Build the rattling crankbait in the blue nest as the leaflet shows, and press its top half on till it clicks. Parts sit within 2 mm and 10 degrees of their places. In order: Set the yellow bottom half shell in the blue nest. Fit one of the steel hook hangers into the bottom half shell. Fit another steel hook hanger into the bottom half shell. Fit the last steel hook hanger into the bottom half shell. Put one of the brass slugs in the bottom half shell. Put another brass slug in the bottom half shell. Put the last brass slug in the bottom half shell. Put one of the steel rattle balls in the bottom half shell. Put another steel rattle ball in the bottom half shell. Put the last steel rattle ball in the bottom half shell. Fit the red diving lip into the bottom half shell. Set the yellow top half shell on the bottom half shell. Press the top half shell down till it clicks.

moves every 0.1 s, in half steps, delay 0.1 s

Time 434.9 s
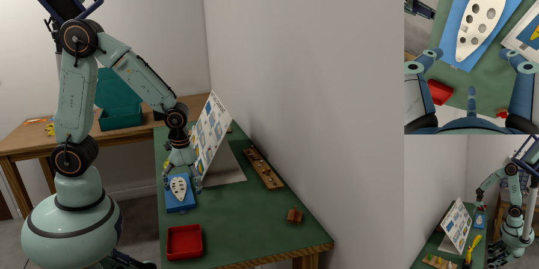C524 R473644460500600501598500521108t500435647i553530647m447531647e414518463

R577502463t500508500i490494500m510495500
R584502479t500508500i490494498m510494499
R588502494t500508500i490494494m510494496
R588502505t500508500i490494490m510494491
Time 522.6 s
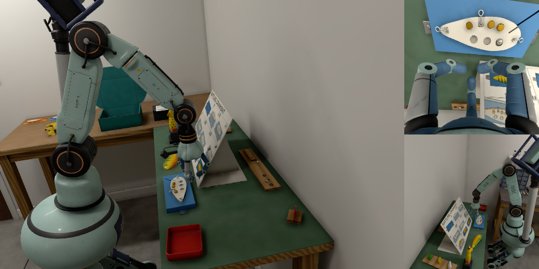C524 R480645471500600501521499598022t500481632i517510633m483509632e418519466

R607502483499470497500
R609504493499468497500
R608504499498470499500
R608506510498474499500
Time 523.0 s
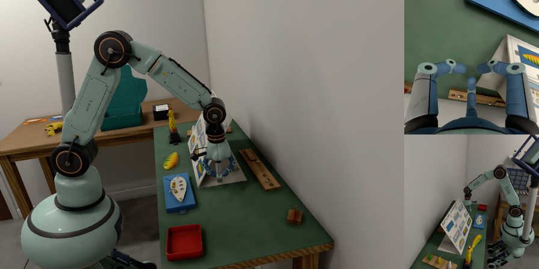C524 R504645468500600502499498600022t500481632i517510633m483509632e434527465

R607506521499478497500
R606506529499482497500
R604508532499484497500
R599514530501484498500
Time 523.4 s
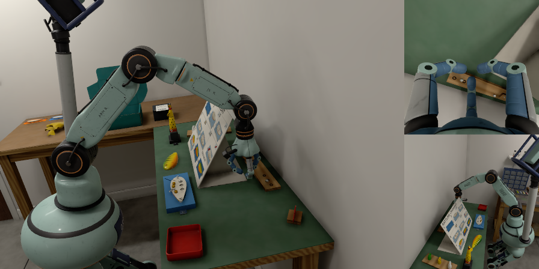C524 R527646473499600500483500598022t500481632i517510633m483509632e450540467

R589520528501486498500
R560526519499492497500
R528528511
R507518503501500498500
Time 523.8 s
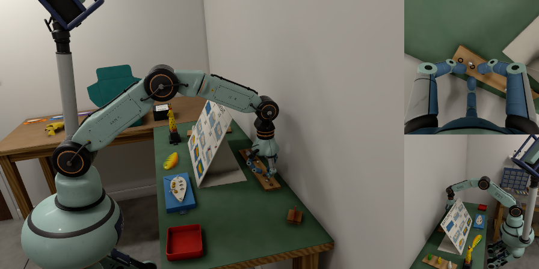C524 R543651478499600500474500597022t500481632i517510633m483509632e462556470

hold
hold
hold
hold
R501510498
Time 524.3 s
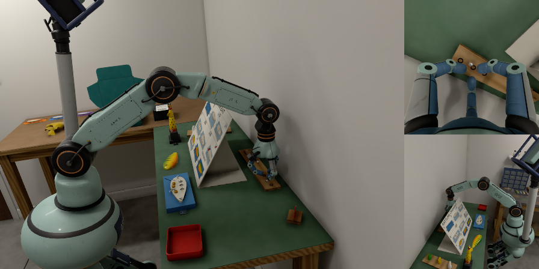C524 R544652478500600500474500597022t500481632i517510633m483509632e463558470

R501520498
R500528500
R500530500
R500522500
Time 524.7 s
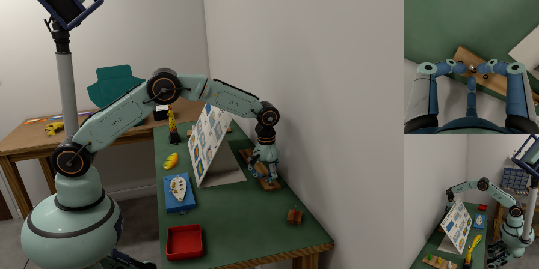C524 R544656478500600500474500597022t500481632i517510633m483509632e464560470

R500514500
R500508500
hold
Rm500500501
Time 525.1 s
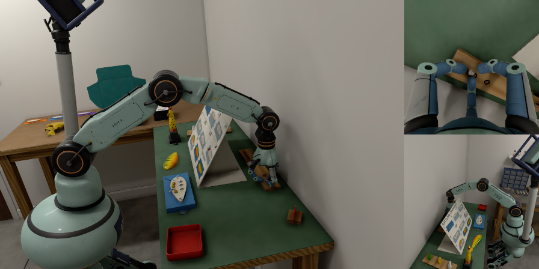C524 R544659478500600500474500597022t500481632i517510633m483509632e465561470

Rt500499501
Rt500505501i496497500m504498501
hold
hold
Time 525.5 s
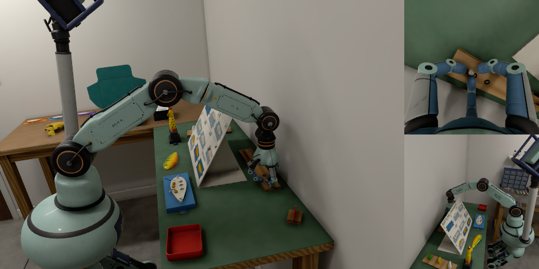C524 R544659478500600500474500597020t500482632i516509633m484509632e465561470

Rt500504500i496498500m504498500
Rt500504500i496498500m504498501
Rt500505500i496498500m504498501
Rt500500499i499500499m500500501
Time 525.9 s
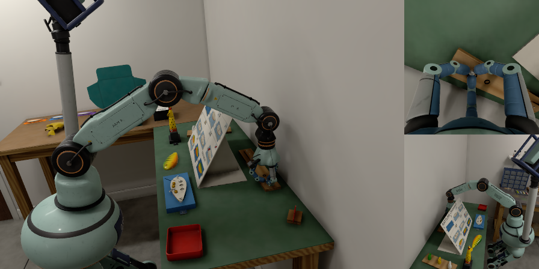C524 R544659478500600500474500597009t500488633i512507633m489507632e465561470

Rt500501498i497498497m502499498
Rt500502497i495497496m504498497
hold
Rt500503498
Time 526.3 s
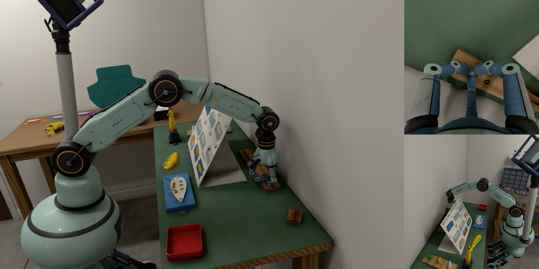C524 R544659478500600500474500597008t500489632i511506632m489506631e465561470

hold
hold
R500496500t500503499
R500490500
R500484500
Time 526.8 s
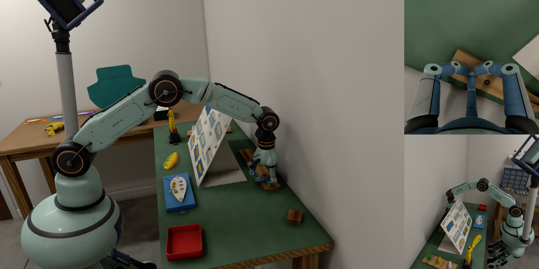C524 R544659478500600500474500597007t500489632i510506632m490506632e465561470

R500478500
R493468497
R479458493500504500500
R449460486500510500500
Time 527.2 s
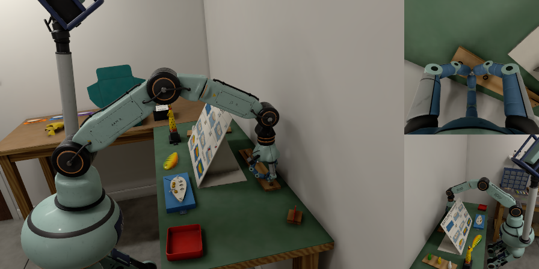C524 R543654478500600500474500597007t500489632i510506632m490506632e464558470

R421468479500514500500
R403480475499514502500
R398490473501516503500
R397494475502518501500
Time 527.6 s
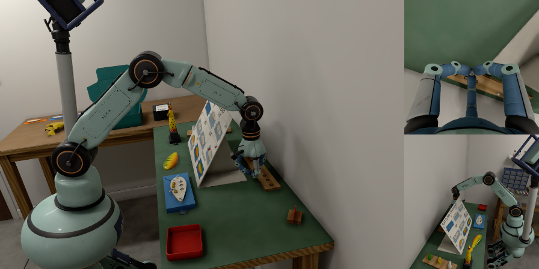C524 R528648473501600500483500599007t500489632i510506632m490506632e452543468

R396496476499518502500
R395496485499520502500
R394496495501524503500
R395498502501528503500
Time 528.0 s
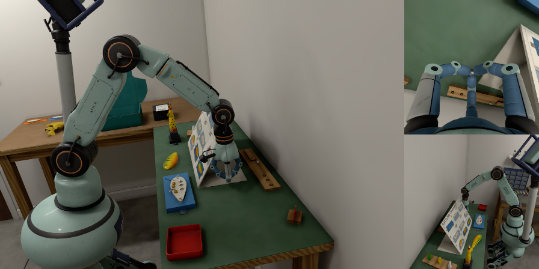C524 R505647468501600501498499600007t500489632i510506632m490506632e437530466

R397500510499528502500
R398502521499526502500
R401504529499524502500
R409510535499518502500
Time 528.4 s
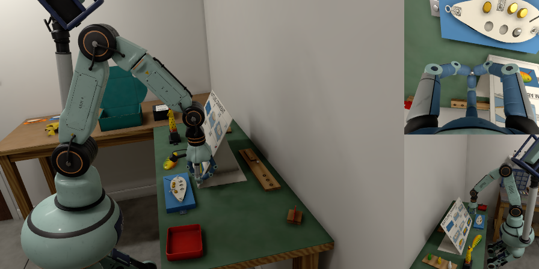C524 R482647470501600501518499598007t500489632i510506632m490506632e422521466

R422518537499512502500
R451526526499508502500i496498498m504497497
R479528512
R494518504
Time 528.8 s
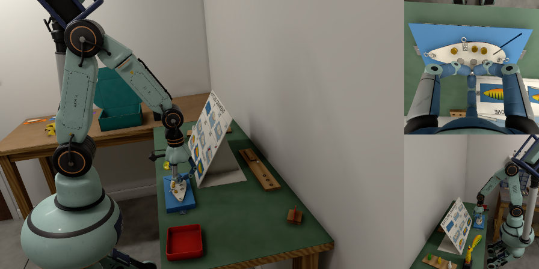C524 R465651477501600500529500596007t500489632i510506632m490506632e414518467

hold
R500500500
hold
hold
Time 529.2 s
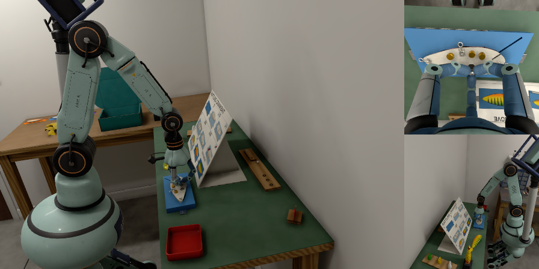C524 R464653478500600500529500596007t500489632i510506632m490506632e416519468

R500504500
R500508500
R500510500
R500510500
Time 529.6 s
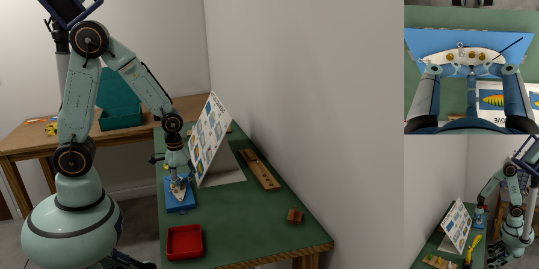C524 R464654478500600500529500596007t500489632i510506632m490506632e417519468

R500508500
R500506500
hold
hold
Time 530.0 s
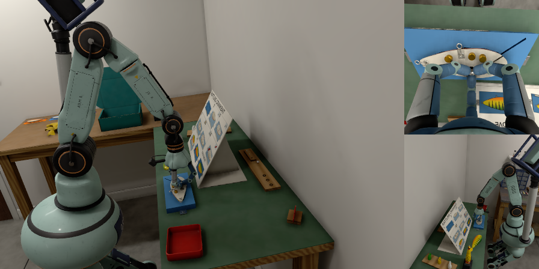C524 R464656478500600500529500596007t500489632i510506632m490506632e419520468

hold
Rt500501499i498499499m502499499
Rt500500501i499500500m501500500
Rt500498500i502501500m498501500
Rt500496500i503502500m497502500
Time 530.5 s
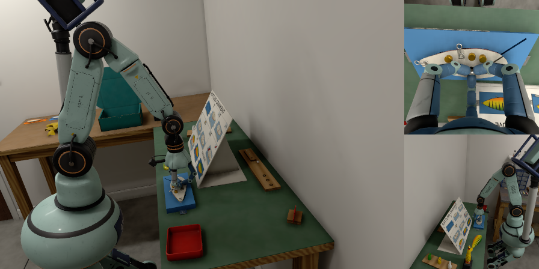C524 R464656478500600500529500596008t500488633i511506633m489506632e419520468

hold
Rt500497500
hold
hold
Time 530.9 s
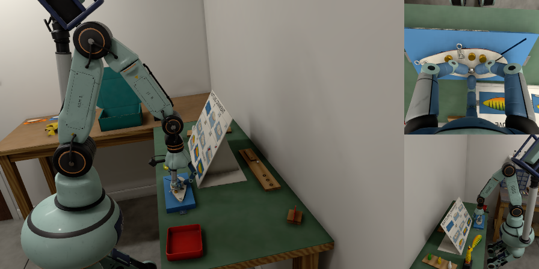C524 R464656478500600500529500596015t500484633i514508633m486508632e419520468

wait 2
R500492500t500497500i503502500m497502501
R501482498
R507470494
R519462487502496501500
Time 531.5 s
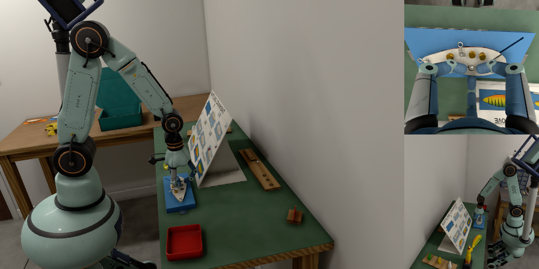C524 R465653477500600500529500596020t500482633i516509633m484509633e417519468

R547464473502490501500
R574476464502484501500
R591486465502476501500
R598494473502470501500
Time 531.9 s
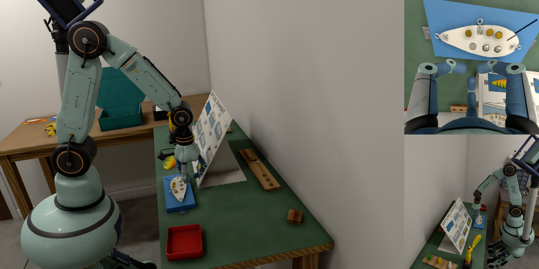C524 R477646471499600502520498598022t500481633i517510633m484510633e417519466

R602500485503466499500
R603504497503462499500
R603504506503460499500
R602506514504460500500
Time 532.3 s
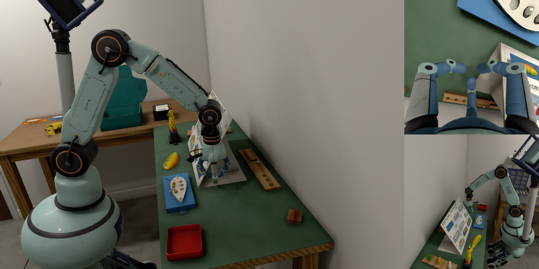C524 R499646469498600503493496600022t500481633i517510633m484510633e432526465

R598506527503464499500
R593504543503468499500
R581502559501472498500
R570500572499474497500
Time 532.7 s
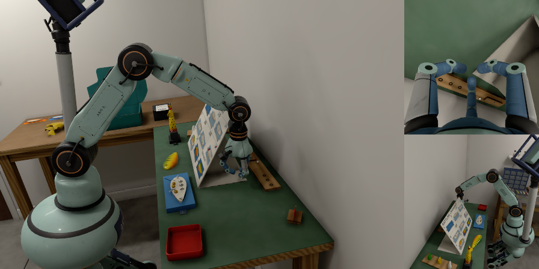C524 R520647477496600505466494594022t500481633i517510633m484510633e447538467

R558500584497474497500
R550500591498476495500
R543500593498476495500
R541502594498476495500
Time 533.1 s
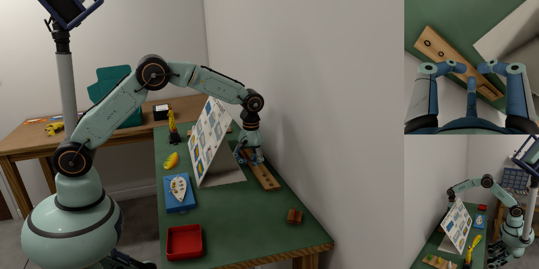C524 R533646495497600502449497586022t500481633i517510633m484510633e456549476

R539510588498480495500
R536518576499484497500
R526524549501488498500
R512528521
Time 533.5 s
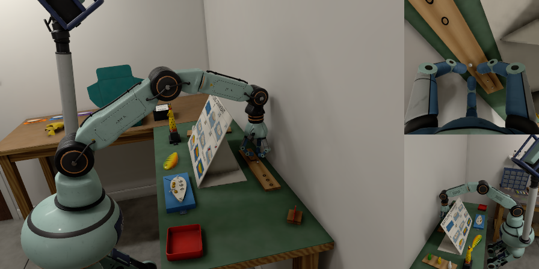C524 R541649513499600500437499577022t500481633i517510633m484510633e462561485

R505518504
hold
hold
hold
hold
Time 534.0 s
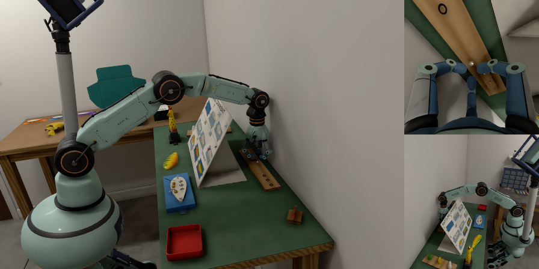C524 R542652515500600501436499577022t500481633i517510633m484510633e463565487

hold
R498510499
R499520497
R499528497
R500528500
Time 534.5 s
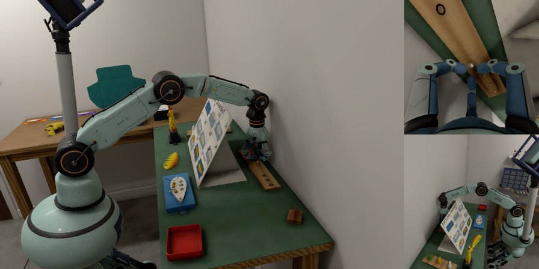C524 R541654514500600501436499577022t500481633i517510633m484510633e464565487

R500522500
R500516500
hold
R500502500
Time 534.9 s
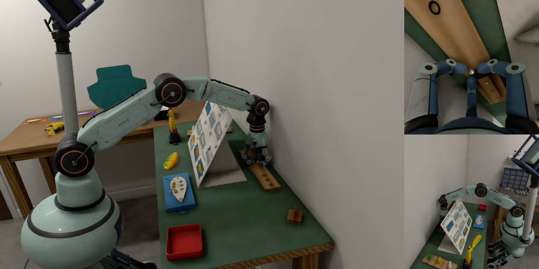C524 R541659514500600501436499577022t500481633i517510633m484510633e465567487

hold
hold
Rt500506500i496497500m505497500
hold
Ri495497500
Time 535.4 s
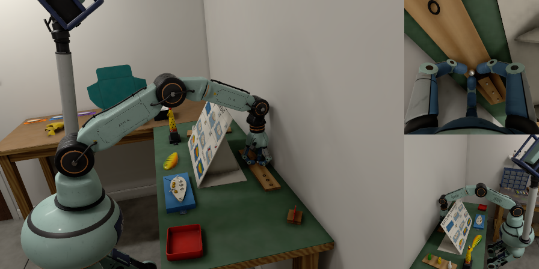C524 R541660514500600501436499577017t500484633i515509633m485509633e465567487

R500502500t500504500i495497500m505497500
Rt500504500i495497500m505497500
Rt500504500i499500500m501500500
Rt500501499i497499498m502499498
